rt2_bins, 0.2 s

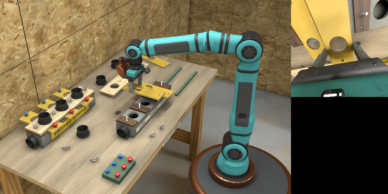R 612 102 135, 0 0 -100, 7 100 0, 78. Base. Camera -120 1549 1157, 35 -75 -56, -91 -42 -1

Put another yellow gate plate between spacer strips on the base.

0 129 136 118 128 128 128 98 128 128 128
